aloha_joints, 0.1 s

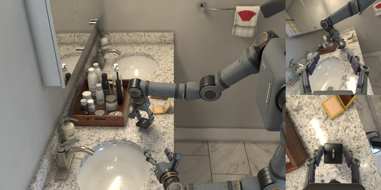R joints 39 7 53 -11 -99 109, 576 -338 54, -13 -27 -95, -91 42 1, 59. L joints 1 -3 81 92 -70 -123, 505 -18 138, 35 -94 4, -85 -33 -40, 84. Torso joints 890. Camera 446 1049 1106, 8 -83 -55, -100 -7 -4
[0.025, -0.054, 1.416, 1.612, -1.218, -2.145, 0.79, 0.685, 0.116, 0.934, -0.193, -1.732, 1.903, 0.56, 0.890]

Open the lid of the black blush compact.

[0.025, -0.055, 1.416, 1.611, -1.217, -2.144, 0.79, 0.643, 0.108, 1.041, -0.075, -1.758, 1.804, 0.47, 0.890]
